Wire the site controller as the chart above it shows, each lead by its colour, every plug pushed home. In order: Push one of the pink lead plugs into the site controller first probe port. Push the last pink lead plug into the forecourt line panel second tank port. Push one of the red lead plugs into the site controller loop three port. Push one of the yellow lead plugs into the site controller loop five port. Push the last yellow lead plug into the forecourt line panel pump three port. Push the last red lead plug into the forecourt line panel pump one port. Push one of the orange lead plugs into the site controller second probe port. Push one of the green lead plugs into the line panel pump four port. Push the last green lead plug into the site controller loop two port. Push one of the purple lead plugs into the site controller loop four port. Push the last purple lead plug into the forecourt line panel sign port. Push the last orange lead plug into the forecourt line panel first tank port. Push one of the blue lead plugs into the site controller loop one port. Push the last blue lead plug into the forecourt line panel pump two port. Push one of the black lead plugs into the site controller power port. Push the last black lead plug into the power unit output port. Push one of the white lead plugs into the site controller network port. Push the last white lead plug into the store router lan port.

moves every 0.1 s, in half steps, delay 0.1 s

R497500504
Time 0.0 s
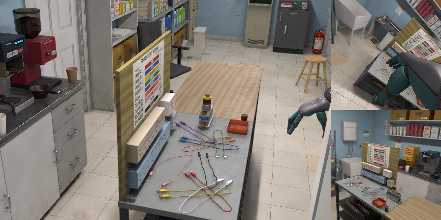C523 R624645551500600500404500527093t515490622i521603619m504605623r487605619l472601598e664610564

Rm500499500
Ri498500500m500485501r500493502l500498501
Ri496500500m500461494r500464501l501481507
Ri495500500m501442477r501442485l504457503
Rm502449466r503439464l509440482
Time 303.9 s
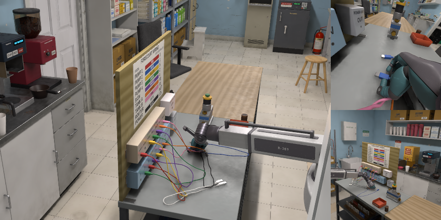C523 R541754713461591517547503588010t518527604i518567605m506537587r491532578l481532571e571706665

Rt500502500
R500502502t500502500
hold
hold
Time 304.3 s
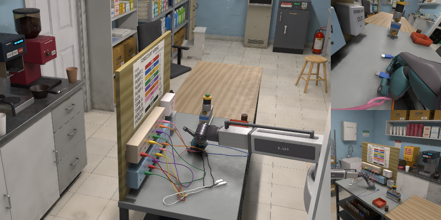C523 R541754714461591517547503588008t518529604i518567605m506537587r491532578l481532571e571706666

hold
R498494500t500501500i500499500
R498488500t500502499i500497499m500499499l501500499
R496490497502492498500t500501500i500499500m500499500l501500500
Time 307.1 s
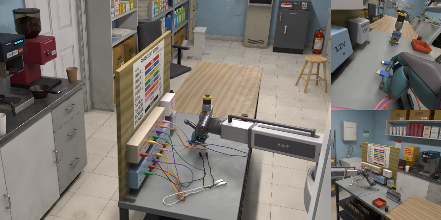C523 R540743713460591515540502592000t517535604i520559605m507532572r492529565l483531557e573697665

hold
Rm500501499
hold
R500496502
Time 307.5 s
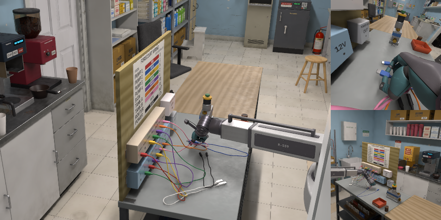C523 R540743712460591515540502592000t517535605i519559604m507533570r492528564l483531556e573697665

R505468505
R512436509
R521416506
R529406500
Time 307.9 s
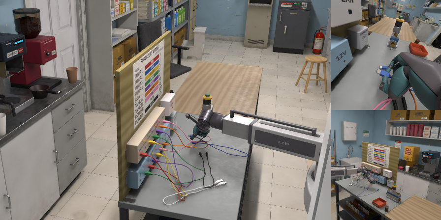C523 R543731714460591515540502592000t517535605i519559604m507533570r492528564l483531556e576686665

R538408484t501512493i502488492
R542416464t502513492i503487491
R535434440t502515491i501485490
R522454417t503517489i498485489
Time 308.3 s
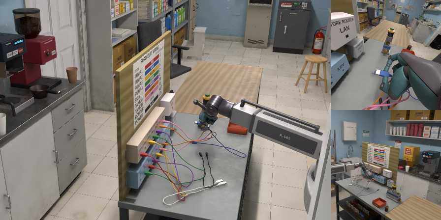C523 R552712706460591515540502592000t516535604i521558604m507533570r492528564l483531556e584671658

R508474402501496504500t504519488i502483488
R493488398500492508500t504520487i504482487
R472494400498492508500
R455498405499494506500
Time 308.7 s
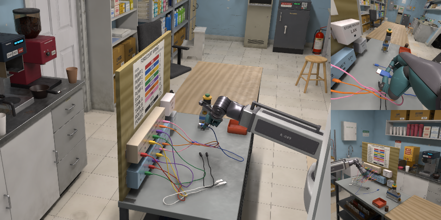C523 R551708684455588514536504593000t517536605i519558604m507533570r492528564l483531556e588669639

R448502405499496504500
R451504404499496504500
R453504402
R453504402499496504500
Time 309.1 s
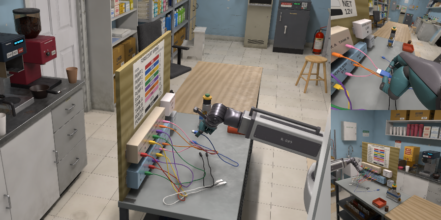C523 R540708662453587513534504594000t517536605i519558604m507533570r492528564l483531556e581669622

R448504405
R444502406498498502500
R442502408497498504500
R444504408497496504500
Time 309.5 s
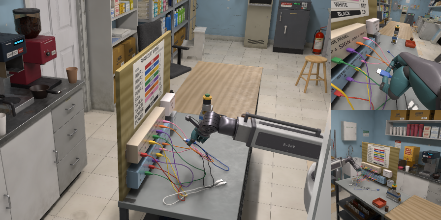C523 R529708641451586512532505595000t517536605i519558604m507533570r492528564l483531556e572670606

R445504411
R445502411500498502500
R443502410500496502500t504520486i504483488
R445502411t504518488i504484490m500500499r500501498
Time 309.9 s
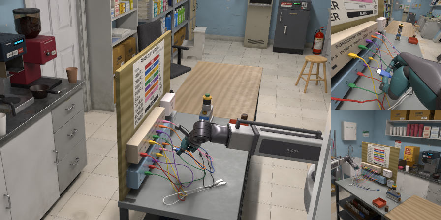C523 R516709621449585511530505595000t517536605i519558604m507533570r492528564l483531556e561670590

R445504411498498502500i503485490
R442508416497498504500t503516490i503486492
R432528443t503514491i503488493
R427552477500498502500i502487492
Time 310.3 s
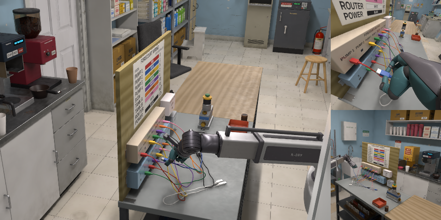C523 R503712603448585511529506595000t517535605i519559604m507533570r492529563l483531556e548672575

R432572504t503517489i503485490
R444584521500498502500t503518488i504484489
R460586533t503520486i503482487
R473582539t503519487i504481486
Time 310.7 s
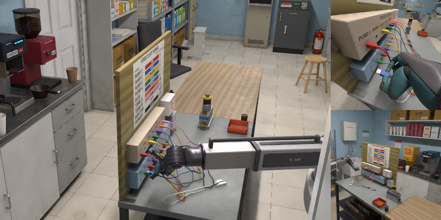C523 R490729606447584510528506596000t517536604i519559604m507533570r492529563l483531556e537687577

R484566536
R492546529
R496524518t503518488i504483488
R498510508t502513492i503487492r499500499l501500500
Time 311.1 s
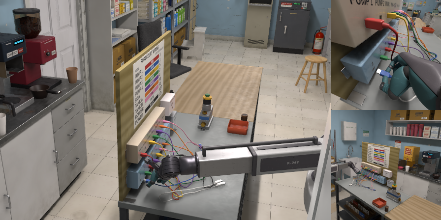C523 R488740611447584510528506596000t517536604i519558604m507533570r492529563l483531556e535696582

Rt501509495i502491495m500500499
hold
Ri502490494
Rl500500501
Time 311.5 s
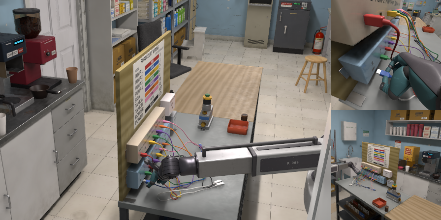C523 R488740612447584510528506596000t517535605i519559604m507532569r492529563l483531556e534697582

hold
hold
R497500505495500495500
R494498509492500488500
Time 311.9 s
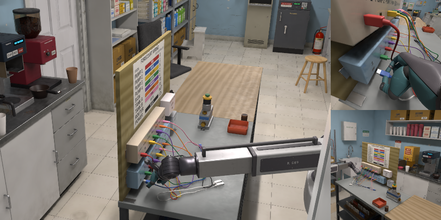C523 R488740612448585509528507596000t517535605i519559604m507532569r492529563l482531556e534696583

R492496511491500486500
R492496509492500488500
R492496507495500493500
R491498506496500497500
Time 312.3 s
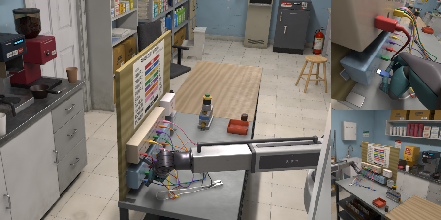C523 R486739613455589505529509595000t517535605i519559604m507532569r492529563l482531556e529693586

R493500505494500501500
R493500505491500502500
R493500505504500499500
R495502503520500494500
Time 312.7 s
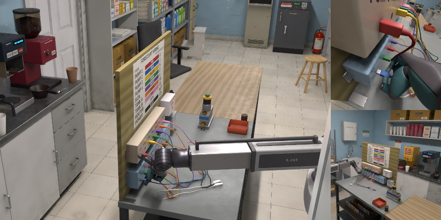C523 R485739614456590504529511595000t516535605i519559604m507532569r492529563l482531556e527692586

R496502501509500498500t502511494i502489493m500500501l501500501
R495500503493500503500t503512493i503487492
R497500505491500502500t503514491i503486490
Rt503516490i503484489
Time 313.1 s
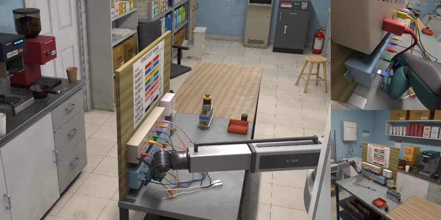C523 R485739614456590505529509595000t516535604i519559604m507532570r492529563l483531556e527693586

Rt504518489i504483488
R498500502t504519487i504482486
R496500501t504520487i504481486
R492500500499500504500t504521486
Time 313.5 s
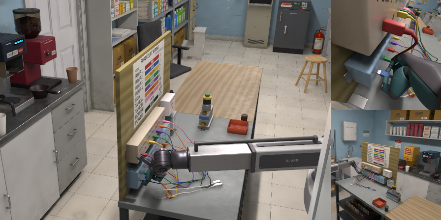C523 R485739614456590505529509595000t516536604i519558604m507532570r492529563l483531556e526693586

R487498501501502506500
R485498501502504509500
R485500503503504513500i505481485
R483500503503506513500
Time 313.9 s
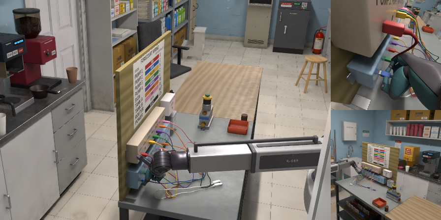C523 R483739614450586508531510594000t515536604i519559604m507532570r492529563l483531556e527694585

R481500504503506513500
R477502503505506515500
R479502504505504513500
R483500503502502509500
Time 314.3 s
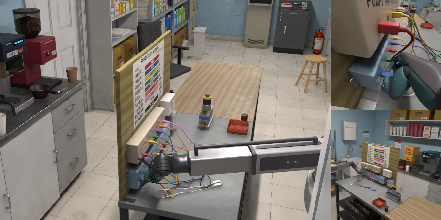C523 R481739614442580513535510593000t513537603i519559604m507532570r492529563l483531556e527697583

hold
hold
R493502503500492500500t508519488i505480485
R500502502500488500500t507513492i503486490m500500503r500500503l500500502
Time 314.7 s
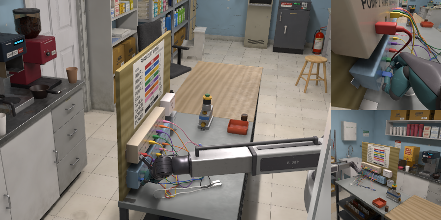C523 R481739614440579512533510594000t513537603i519559604m507532570r492529563l483531556e529697584

R500500502500492498500t505501498i501498498m500502507r500499506l500500508
R498500502t503493501i499508501m500502512r500501508l500501509
Rt502492500i498509501m499503513r500501507l500501511
Rt502490501i498509501m499503510r500501505
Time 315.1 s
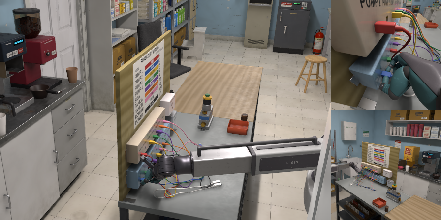C523 R481739614440580511530510595004t517531604i518566605m507534582r492529572l482531565e530697584

Rt501495501m500501503r499501504
Rt501498500m500502503r499502505
Rm500502503r499502505l500501502
Rr499502504
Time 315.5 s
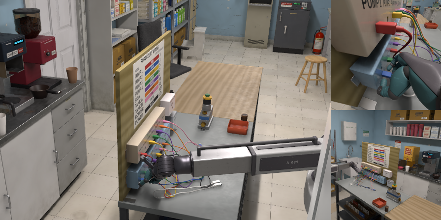C523 R481739614441580511530510595012t518526604i517570605m506536585r491531578l482532569e530697584

R500500502m500501503r500502503
R507490497i499500500m500501503r500501501
R516478493t500501500i500499500m500500501r500500499
R520470492t500505500i501495500r500499498
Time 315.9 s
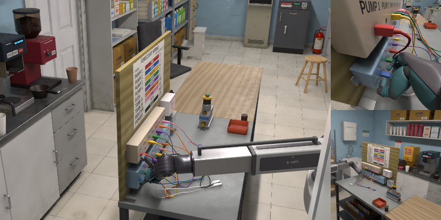C523 R483736613441580511530510595012t518527604i517571605m506537588r491532580l482532570e532695583

R524466491
R540448486i501495500m500500499
R557432483i500495499r500499499
R571430491500506498500i500495499
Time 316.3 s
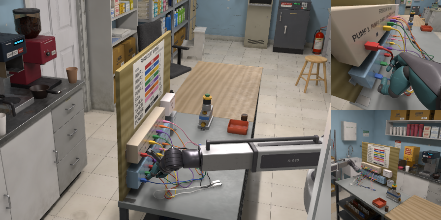C523 R492725610441580511530510595004t518532604i518565605m506537587r491532579l482532570e541685580

R580438500499516496500t500501500i501495499
R587460512499520494500t500502500i501495499
R596480520499522494500t500503500i501496499
R599496527499524494500t499504500
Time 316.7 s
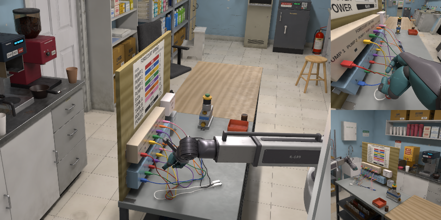C523 R512716611445582518543509590000t518534604i519558604m506537587r491531579l482532570e554676580

R597506535497526493500t500504500
R590514548498526491500t500504500
R581516562498524491500t500501500
R566518577497524493500t500502498i500495498m500499498r500500498l501500499
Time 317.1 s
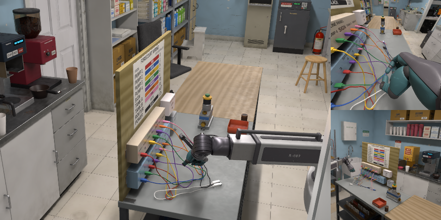C523 R532718621453585525559508580000t518538604i519558603m506537587r491531579l482532570e566677587

R550520590497526493500t500499500i500499500m499500500r500500499l501500501
R535522597498526491500t500501500i500499500m499500500
R528520602497526493500i500502501m500500501l500500501
R523520603497524493500
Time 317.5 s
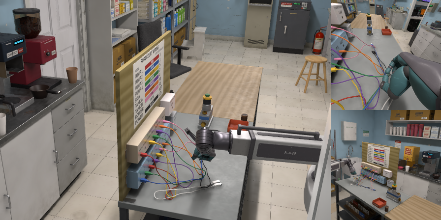C523 R542722641462587531573507568000t518538604i519556603m506536586r491531579l482532570e567680603

R523520605497524493500
R521520603495524493500
R521520603495526495500
R521520603497526495500
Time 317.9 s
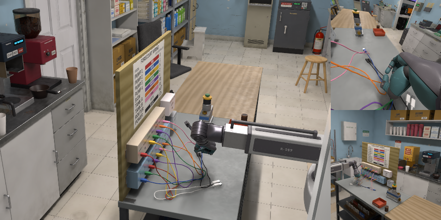C523 R547726664472590534585506553000t518539604i520557603m506536587r491531579l482532570e563682624

R523520605497524495500
R523520603497524495500
R521520603495524495500
R515520603495524495500
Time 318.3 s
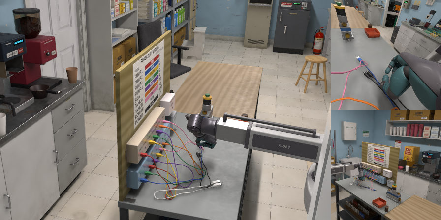C523 R553731686482592535593505536000t518539604i520557603m506536587r491531579l482532570e560685646

R510520606495524497500
R501520604496524497500
R491522600496524497500
R481534588495522497500
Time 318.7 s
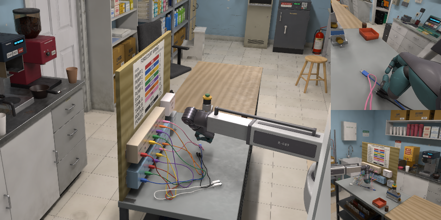C523 R554736709491594533598504518000t518539604i520557603m506536587r491531579l482532570e553689671

R477546569496518497500
R482550539498512500500
R488544510
R495526497
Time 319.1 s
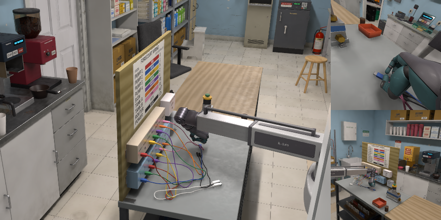C523 R550746719495595532600503508000t518539604i520557603m506536587r491531579l482532570e546697683

R496512497
hold
hold
R500500500
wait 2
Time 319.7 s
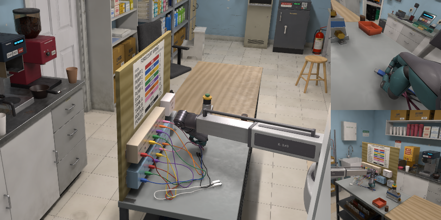C523 R550747718494595532600503509000t518539604i520557603m506536587r491531579l482532570e546699683

R511512515t500498500i499502500
R522522529500502498500t500495500i499505501
R518518522t500491502i498508502
R505510507500502500500t500491501i499508502
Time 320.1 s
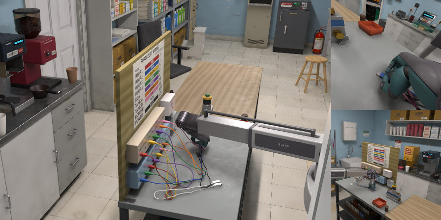C523 R553751722495595532600502508000t517534604i518561604m506536587r491531579l482532570e549701687

R500506500
R500506500
R500506500i500501500
R498508500
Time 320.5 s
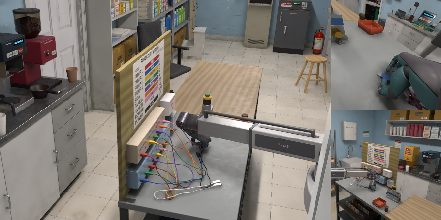C523 R553752722495595532600503507008t518528605i518566606m506536587r491531579l482532570e549703687

R498510500
R500510500
R500508500
R498506500
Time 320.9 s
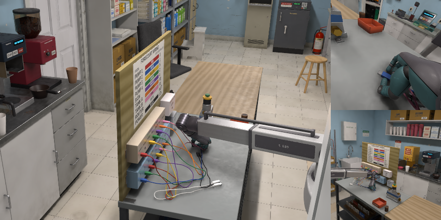C523 R553754722495595532600502507008t518528605i518567605m506536587r491531578l482532570e549704687

R499504496
R499500494
R499500494
Rr501500499
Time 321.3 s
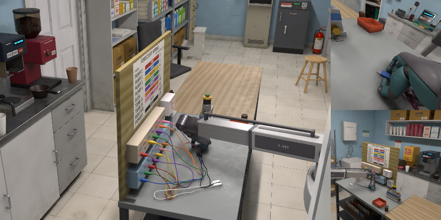C523 R553754721495595532600503507008t518528605i518566605m506536587r491531578l482532570e549705686

hold
R500502502
hold
Ri499501500r499500500
hold
